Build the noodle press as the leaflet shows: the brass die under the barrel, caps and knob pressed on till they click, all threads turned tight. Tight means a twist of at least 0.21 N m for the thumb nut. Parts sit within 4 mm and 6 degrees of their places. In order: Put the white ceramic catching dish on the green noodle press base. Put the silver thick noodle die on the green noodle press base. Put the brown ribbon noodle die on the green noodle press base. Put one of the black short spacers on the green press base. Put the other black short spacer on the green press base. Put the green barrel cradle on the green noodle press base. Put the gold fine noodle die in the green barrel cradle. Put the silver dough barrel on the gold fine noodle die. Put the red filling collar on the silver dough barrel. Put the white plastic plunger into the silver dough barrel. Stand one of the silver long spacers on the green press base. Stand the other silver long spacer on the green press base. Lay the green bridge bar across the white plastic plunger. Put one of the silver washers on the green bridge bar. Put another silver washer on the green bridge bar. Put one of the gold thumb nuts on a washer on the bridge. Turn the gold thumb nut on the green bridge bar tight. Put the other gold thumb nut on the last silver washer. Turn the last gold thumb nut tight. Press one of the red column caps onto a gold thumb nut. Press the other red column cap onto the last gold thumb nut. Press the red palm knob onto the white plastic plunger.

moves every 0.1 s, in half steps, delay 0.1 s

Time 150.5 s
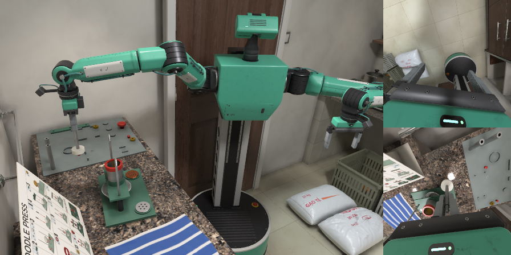C528 R396631491500600500466500594011e486567514 L659656512501600500400501494110e729619569

R586460460499498498500
R589462464
R590474467
R587488471500498500500
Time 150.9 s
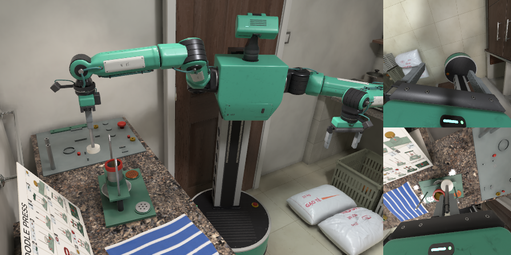C528 R415623482500600500465500594011e502563512 L659656512501600500400501494110e729619569

R570514476
R547536483e539514492
R523544493e518514492
R506536500
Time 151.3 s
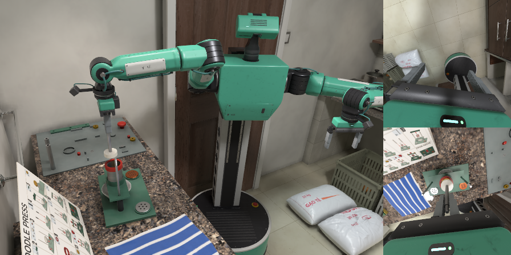C528 R431625476500600500464500593011e516564511 L659657512501600500400501494110e729619569

R499518503
hold
hold
hold
